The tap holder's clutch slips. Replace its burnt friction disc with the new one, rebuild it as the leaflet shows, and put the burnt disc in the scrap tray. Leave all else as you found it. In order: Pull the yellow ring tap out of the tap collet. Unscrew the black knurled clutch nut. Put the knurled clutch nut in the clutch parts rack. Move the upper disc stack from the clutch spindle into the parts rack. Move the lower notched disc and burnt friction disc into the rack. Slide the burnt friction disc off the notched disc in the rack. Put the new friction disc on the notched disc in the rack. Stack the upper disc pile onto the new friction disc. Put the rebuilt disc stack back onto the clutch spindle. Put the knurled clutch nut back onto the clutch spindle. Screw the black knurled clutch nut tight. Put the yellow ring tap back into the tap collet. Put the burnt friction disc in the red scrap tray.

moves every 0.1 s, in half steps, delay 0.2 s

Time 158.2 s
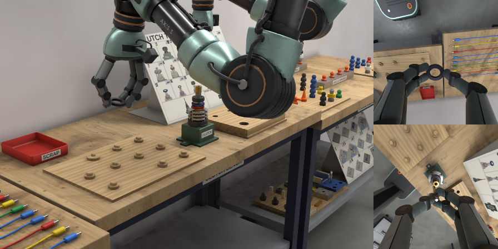C519 R511585621500600501471499596000t500493645i512508647m488500644e577549581 L468578504481598509428492431026t500522645i512479646m488479646e532557452

hold
R506498504502500506500 B500500500
R510498504502500510500
R514498507504500514500
R515500509504500516500
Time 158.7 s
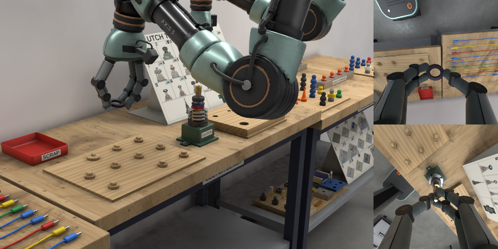C519 R512585622496600502470497595000t500492645i512507647m488500644e579550580 L468578504481598508428492431026t500522645i512479646m488479646e533557452

R513506505503500512500
R508508503502500506500
R503506501
R500500500501500502500
R502498499
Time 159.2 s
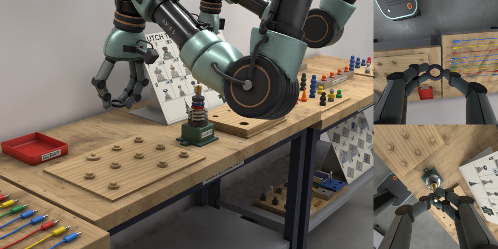C519 R514587623488599505471492595000t500492645i512507647m488500644e585553580 L469578504481598508428492431026t500522645i512479646m488479646e533557452

hold
hold
R502500499501500497500
R501502497501500493500
R501506497
R500508500500500496500
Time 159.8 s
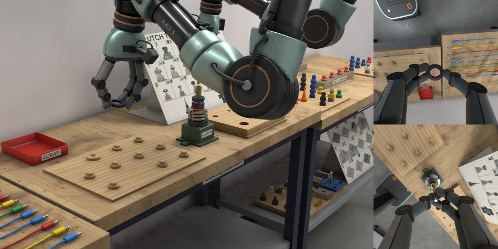C519 R513587623489599506471491595000t500492645i512507647m488500644e584553579 L469578504481598508428492431026t500522645i512479646m488479646e533557452

R503510501
R502510499
hold
Rt500508496m500497499
Rt500511495i500486493m500495498
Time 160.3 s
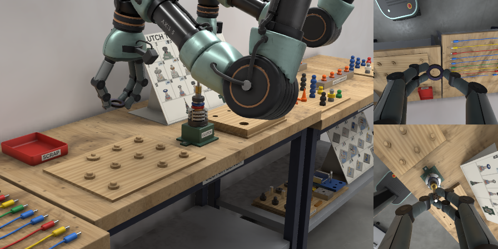C519 R513590623492599506471492595000t500493645i512507647m488500644e583553579 L469578504481598508428492431026t500522645i512479646m488479646e533557452

Rt500513494i500484492m500493497
R503502501t500515492i500481490m500491495
R504506500t500517491i500480489m500490494
R504512500t500518490i500479488m500490494
R504516500i500479489
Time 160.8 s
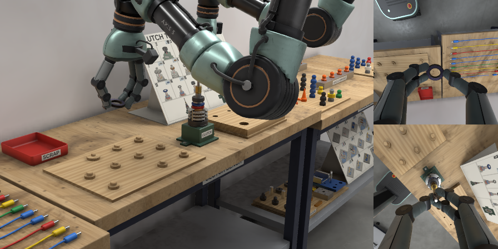C519 R513590623492599506471492595000t500494645i512507647m488499644e583553579 L469578504481598508428492431026t500522645i512479646m488479646e533557452

R503516501t500517491
R504516498 Lm500508497
R504518498
R504520498
R504522500
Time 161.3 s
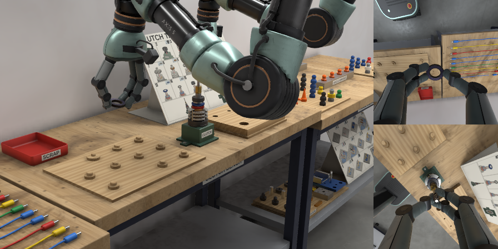C519 R513592623491599506471491595000t500494644i512507647m488498643e584553579 L469578504481598509428492431026t500522645i512479646m488479646e533557452

R504518500
R504520500
hold
Rt500516491i500487494
R504496494t500516491
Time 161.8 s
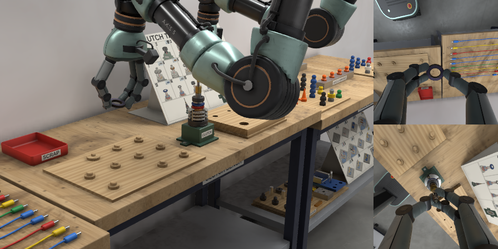C519 R513595624491599506471491595000t500497643i512500643m488499644e584553579 L469578504481598508428492431026t500522645i512479646m488479646e533557452

R505488491
R503486492m500488494
R502488495
R500490496i500488494
Rm500487494
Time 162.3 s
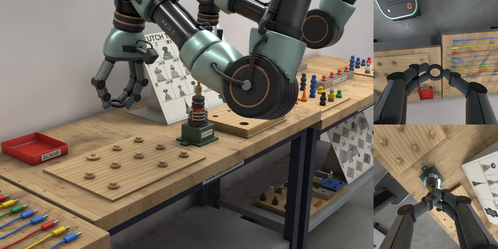C519 R514594624492599506471492595000t500498643i512500644m488500644e584553579 L469578504481598508428492431026t500522645i512479646m488479646e533557452

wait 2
Rt500513492i500491495m500490495
Rt500501498i500502499m500501499
Rt500487501i500514501m500514501
Rt500482502i500518502m500518502
Ri500517503
Rt500490502
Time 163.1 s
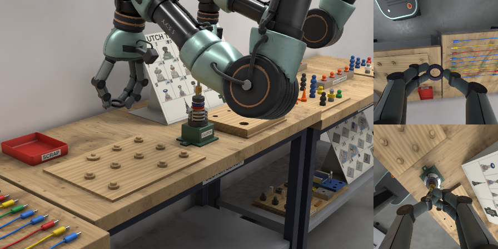C519 R513593624492599506471492595000t500493643i512506644m488506644e584553579 L469578504481598508428492431026t500522645i512479646m488479646e533557452

Rt500497501
hold
R503492501
R504482500
R504466498497500499500
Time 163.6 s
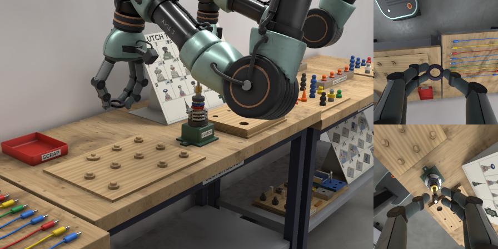C519 R513593623492599506471492595021t500480646i512519647m488518647e584553579 L469578504481598508428492431026t500522645i512479646m488479646e533557452

R502448499497500497500
R501442502497500497500
R501458502
R495472509
R485486517
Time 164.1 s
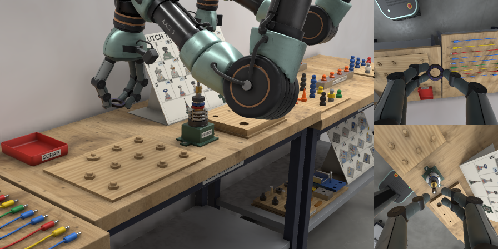C519 R513582623493600504471494595021t500480646i512519647m488519647e580551582 L469578504481598508428492431026t500522645i512479646m488479646e533557452

R484500520
R492510512
R498514505
R501518502500500500500
R504518498
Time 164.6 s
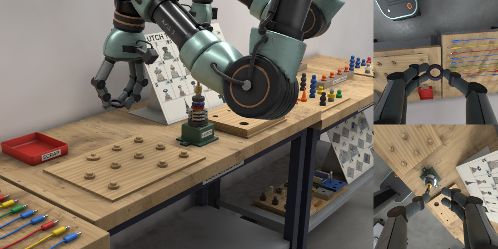C519 R510581627494600503470495595021t500480646i512519647m488519647e578549585 L468578504481598508428492431026t500522645i512479646m488479646e533557452

R504522498
R503524501t500497501
Rt500494502
R503518503t500492503
R503512503t500491504
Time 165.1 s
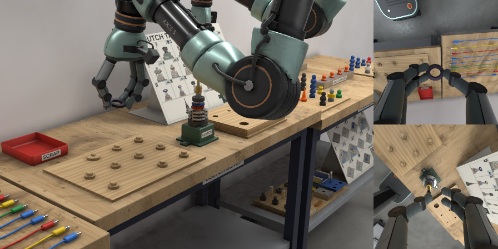C519 R510583627493600503470495595016t500486643i512519647m488519647e578548586 L469578503481598509428492431026t500522645i512479646m488479646e533557452

R504506500t500490505
R504504500t500490505
R506504498t500490504
hold
hold
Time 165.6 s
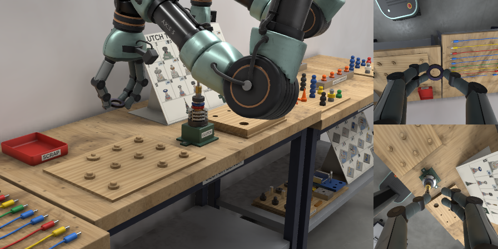C519 R510582628493600503470495595021t500481645i512519647m488519647e578548586 L469578504481598508428492431026t500522645i512479646m488479646e533557452

hold
hold
R504502498
R505496496t500496501
R512494486500500500500t500497501
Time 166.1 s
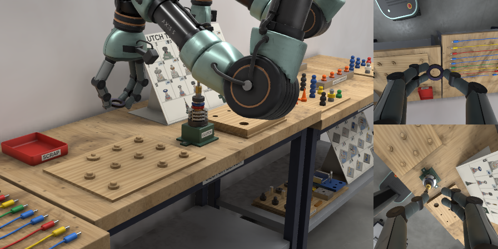C519 R510582627494600503470495595024t500478646i512519647m488519647e578548586 L469578504481598508428492431026t500522645i512479646m488479646e533557452

R519496477t500502499
R519502477t500505498
R515512483499500498500
R508532492498500494500
R502548499496500491500t500502500
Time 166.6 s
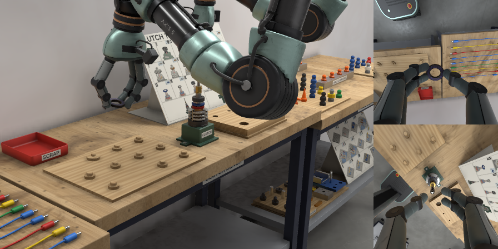C519 R513582623494600503470495595024t500477646i512519647m488519647e580551581 L469578504481598508428492431026t500522645i512479646m488479646e533557452

R501544502497500493500t500501500
R501528502496500495500
R503512501
R504502498500500500500
R504498498
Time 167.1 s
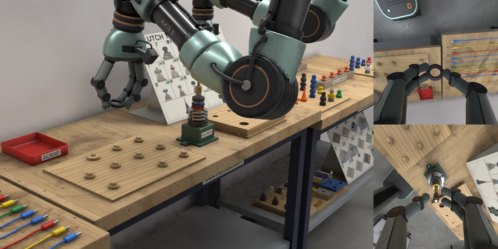C519 R513592623500600500470501595022t500480646i512519647m488519647e580550583 L468578504481598508428492431026t500522645i512479646m488479646e533557452

hold
hold
hold
R500498500
hold
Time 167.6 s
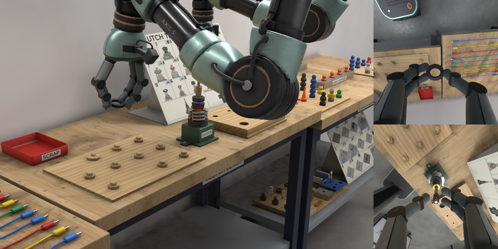C519 R513593623500600500470500595022t500480646i512519647m488519647e580550582 L469578504481598508428492431026t500522645i512479646m488479646e533557452

hold
hold
Rt500505500i500495500m500495500
hold
Rt500505500i500495500m500495500
Rt500505500i500494500m500495500
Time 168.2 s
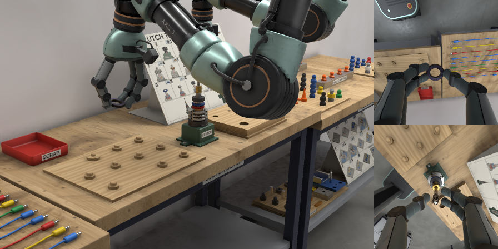C519 R513592623500600500470500595016t500483646i512516647m488516647e580550582 L469578504481598508428492431026t500522645i512479646m488479646e533557452

Rt500505500i500495500m500495500
Rt500505500i500494500m500495500
Rt500505500i500494500m500495500
Rt500505500i500499500m500495500
Rt500501500i500498499m500499500
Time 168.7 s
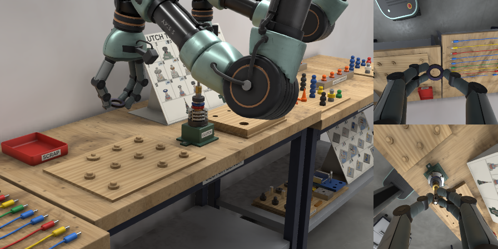C519 R513592623500600500470500595002t500490646i512510647m488509647e580550582 L469578504481598508428492431026t500522645i512479646m488479646e533557452

Rt500506497i500494497m500496498
Rt500509495i500490496m500494497
Rt500506497i500493497m500497498
Ri500492497m500498499 Lm500507498
hold
hold
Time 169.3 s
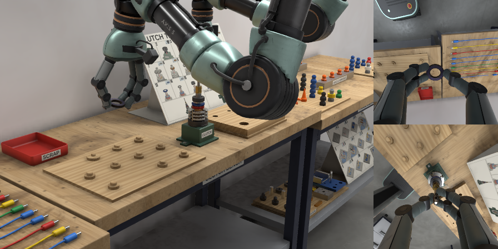C519 R513592623500600500470500595000t500492645i512509647m488503645e580550582 L469578504481598508428492431026t500522645i512479646m488479646e533557452

hold
R504496498
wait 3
R502494499
R502492499
hold
Rt500507497i500490496m500498499
Rt500508497i500489496m500497499
Rt500510495i500488495m500496498
Rt500508496i500491496 Lt500488496i500510496m500509497
R504498498t500502499i500497499m500499500 L504498498498506501500t500479491i500518493m500516494
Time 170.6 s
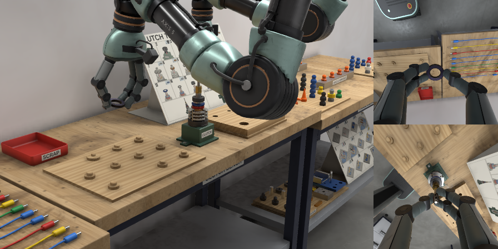C519 R513592623500600500470500595000t500493645i512509647m488502644e580550582 L469578504481598508428492431026t500522645i512479646m488479646e533557452

Rt500499500i500501500m500502501 L504498498498514501500t500472487i500523491m500521492
R504498498t500497500i500502500m500503501 L502498499496522502500m500521492
R502496499t500496500i500503499m500505500 L502498499494528502500m500522492
R502486499501500502500t500495500i500504499m500505500 L502498499495526504500
R504472498502500506500t500488500i500511499m500514501 L502498499497518503500
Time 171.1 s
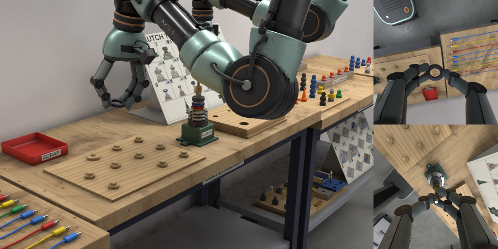C519 R513592623500600500470500595001t500490645i512512648m488505645e580550582 L469578504481598508418489443024t500521644i512480646m488480646e533557452

R506454498506500510500t500485500i500514499m500518501 L502498499498508501500
R508440499507500512500i500511500m500516501
R520450500506500510500i500506500m500510501
R535468505506500508500
R558484510508500508500
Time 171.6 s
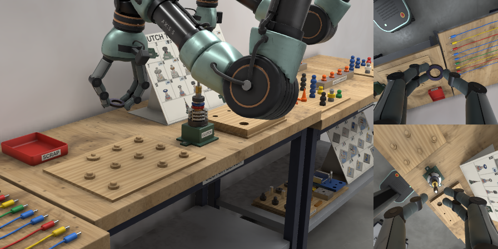C519 R515580623491599505471493595033t500474645i512525647m488523646e582552580 L468578504481598508414487451024t500521644i512480646m488480646e533557452

R582494514508500510500
R599498515508500508500 L504496500
R604496515506500504500
R598496516504500500500
R586498514
